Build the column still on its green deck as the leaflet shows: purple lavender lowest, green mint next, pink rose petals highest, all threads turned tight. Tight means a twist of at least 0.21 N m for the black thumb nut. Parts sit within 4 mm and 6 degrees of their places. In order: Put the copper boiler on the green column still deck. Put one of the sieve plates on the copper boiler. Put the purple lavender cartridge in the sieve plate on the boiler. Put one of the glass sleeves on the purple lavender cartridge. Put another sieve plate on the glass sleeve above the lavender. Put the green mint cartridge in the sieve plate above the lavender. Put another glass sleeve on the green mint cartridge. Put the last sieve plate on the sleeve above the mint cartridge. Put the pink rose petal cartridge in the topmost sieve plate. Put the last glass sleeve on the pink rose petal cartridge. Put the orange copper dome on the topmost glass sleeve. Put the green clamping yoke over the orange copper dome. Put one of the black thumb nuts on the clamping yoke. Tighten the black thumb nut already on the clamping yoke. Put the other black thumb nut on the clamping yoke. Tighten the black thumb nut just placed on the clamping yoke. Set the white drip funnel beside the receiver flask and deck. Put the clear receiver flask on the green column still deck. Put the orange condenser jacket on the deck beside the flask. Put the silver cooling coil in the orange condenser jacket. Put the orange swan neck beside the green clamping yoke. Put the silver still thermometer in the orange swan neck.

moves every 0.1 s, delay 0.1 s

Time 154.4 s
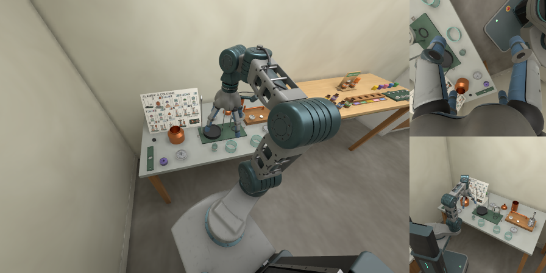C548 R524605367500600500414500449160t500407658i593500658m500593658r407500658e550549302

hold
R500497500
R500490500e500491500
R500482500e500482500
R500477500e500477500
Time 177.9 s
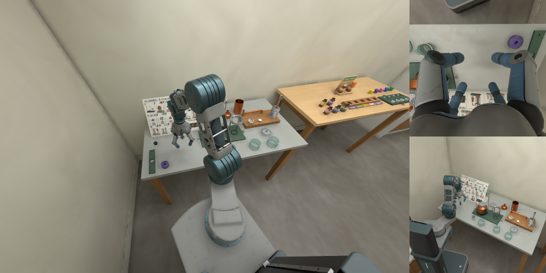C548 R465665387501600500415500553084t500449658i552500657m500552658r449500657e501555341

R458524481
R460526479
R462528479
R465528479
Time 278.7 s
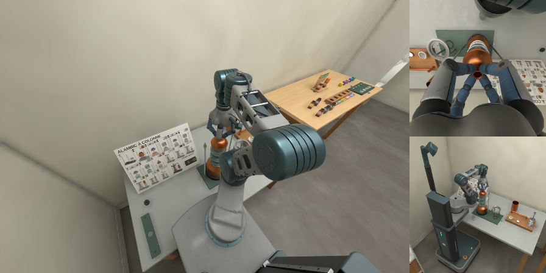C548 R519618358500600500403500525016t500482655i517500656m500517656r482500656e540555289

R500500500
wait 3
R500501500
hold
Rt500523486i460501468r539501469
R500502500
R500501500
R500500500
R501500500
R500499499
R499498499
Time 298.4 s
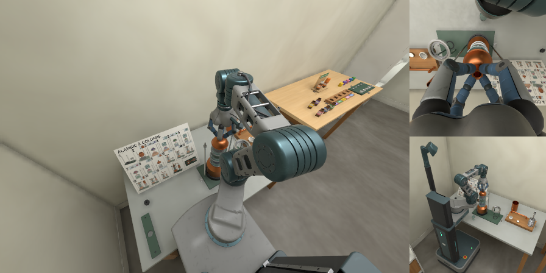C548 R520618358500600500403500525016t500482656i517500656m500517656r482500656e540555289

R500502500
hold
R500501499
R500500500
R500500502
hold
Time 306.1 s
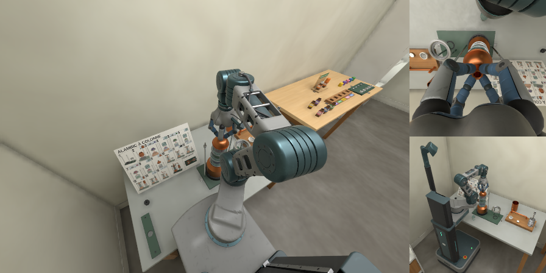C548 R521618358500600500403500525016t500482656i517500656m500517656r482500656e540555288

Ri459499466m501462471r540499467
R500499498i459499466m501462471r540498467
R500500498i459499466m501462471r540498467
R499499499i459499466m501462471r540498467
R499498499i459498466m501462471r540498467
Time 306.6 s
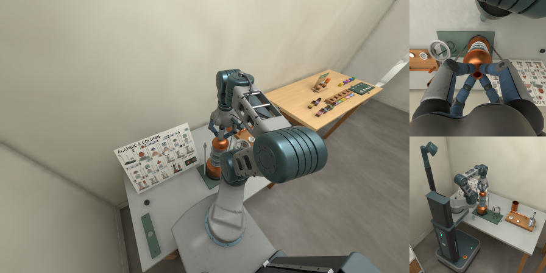C548 R521618358500600500403500525016t500482656i517500656m500517656r482500656e540555288

R499500499i459498466m501462471r540498467
R499501500i459498466m501462471r540498467
R500501500i459498466m501462471r540498467
R500502500i459498466m501462471r540498467
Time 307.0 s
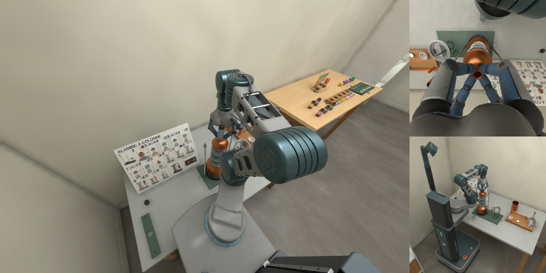C548 R520618357500600500403500525016t500482656i517500656m500517656r482500656e540555288

Ri459498466m501462471r540498467
R501501500i459498466m501462471r540498467
R501500500i459498466m501462471r540498467
R500499499i459498466m501462471r540498467
R499500499i459498466m501462471r540498467
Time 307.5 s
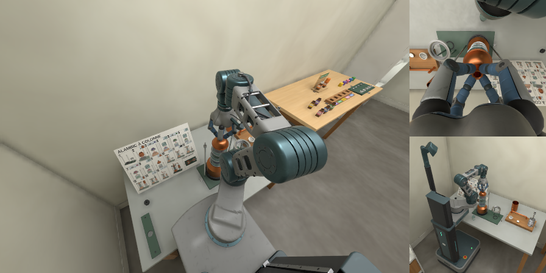C548 R520618357500600500403500525016t500482656i517500656m500517656r482500656e541555288

R498499500i459498466m501462471r540498467
R498498501i459498466m501462471r540498467
R499499501i459498466m501462471r540498467
R500501500i459498466m501462471r540498467
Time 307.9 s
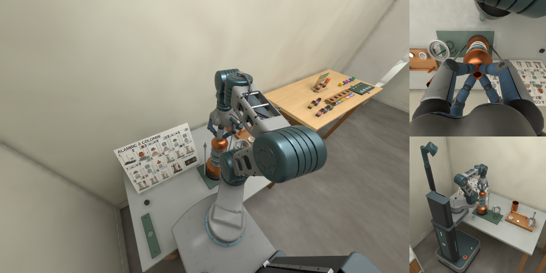C548 R520618357500600500403500525016t500482656i517500656m500517656r482500656e540555288

R500502500i459498466m501462471r540498467
R500502500i459498466m501462471r540498467
Ri459498465m501462471r540498467
Ri459498465m501462471r540498467
R500500500i459498465m501462471r540498467
R499500501i459498465m501462471r540498467
Rt500521488i459498465m501462471r540498467
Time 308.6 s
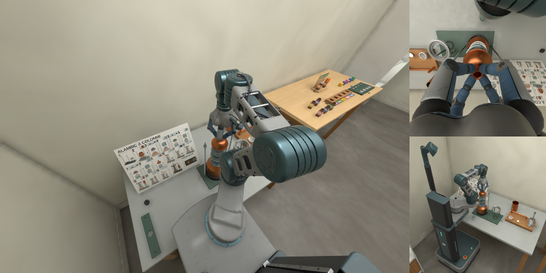C548 R520618358500600500403500525016t500482656i517500656m500517656r482500656e540555288

R499499501i459498465m501462471r540498467
R499499501i459498465m501462471r540498467
R500499502i459498465m501462471r540498467
R500497502i459498465m501462471r540498467
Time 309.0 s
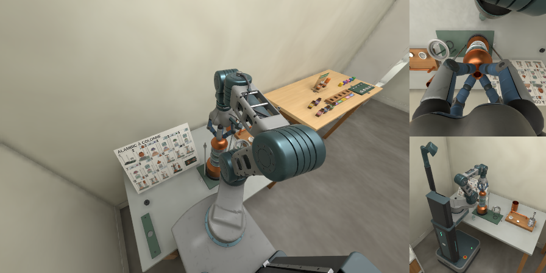C548 R519618358500600500403500525016t500482656i517500656m500517656r482500656e540555289

R500498501i459498465m501462471r540498467
Ri459498465m501462471r540498467
R500501500i459498465m501462471r540498467
R500502500i459498465m501462471r540498467
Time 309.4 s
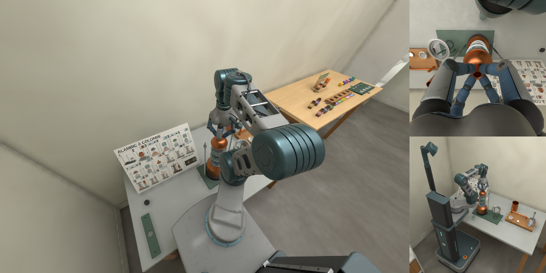C548 R519618358500600500403500525016t500482656i517500656m500517656r482500656e540555289

R500502500i459498465m501462471r540498467
R500502500i459498465m501462471r540498467
Ri459498465m501462471r540498467
R500501499i459498465m501462471r540498467
R500500500i459498465m501462471r540498467
R501500501i459498465m501462471r541498467
Ri459498465m501462471r541498467
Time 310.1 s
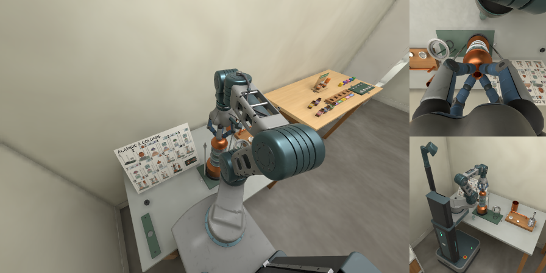C548 R519618359500600500403500525016t500482656i517500656m500517656r482500656e540555290

R501498502i459498465m501462471r540498467
R501499501i459498465m501462471r540498467
R501501500i459498465m501462471r540498466
Ri459498465m501462471r541498466
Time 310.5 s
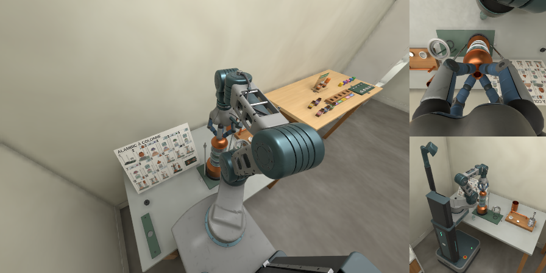C548 R520618359500600500403500525016t500482656i517500656m500517656r482500656e540555290

R500501500i459498465m501462471r540498467
Ri459498465m501462471r540498467
R499502500i459498465m501462471r540498467
R499501500i459498465m501462471r540498466
R501500501i459498465m501462471r540498466
Ri459498465m501462471r541498466
R501499500i459498465m501462471r540498467
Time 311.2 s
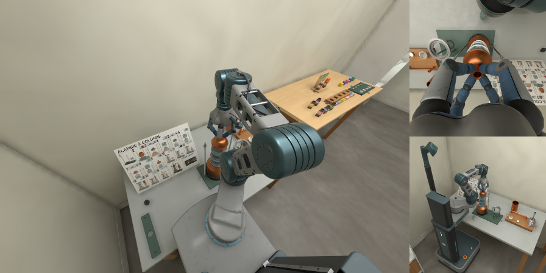C548 R520618359500600500403500525016t500482656i517500656m500517656r482500656e540555290

R502498500i458498465m501462471r540498467
R502499501t500522488i458498465m501462471r540498466
R501501501i459498465m501462471r541498466
Ri459498465m501462471r540498466
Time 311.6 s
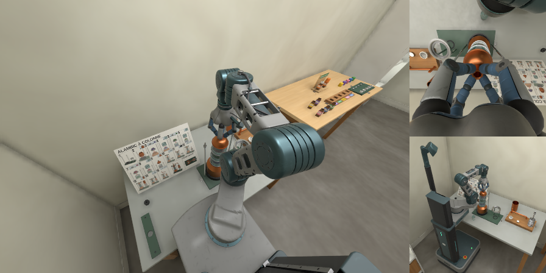C548 R520618359500600500403500525016t500482656i517500656m500517656r482500656e540555290

R499502500i459498465m501462471r540498467
Ri459498465m501462471r540498467
R500502500i459498465m501462471r540498467
R501501500i459498465m501462471r540498467
R502499500i459498465m501462471r540498467
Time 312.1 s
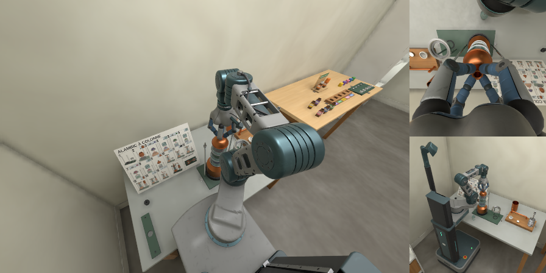C548 R520618359500600500403500525016t500482656i517500656m500517656r482500656e540555290

R501500500i459498465m501462471r540498467
R501499499i459498465m501462471r540498467
R502498498i459498465m501462471r540498467
R501500499i459498465m501462472r540498467
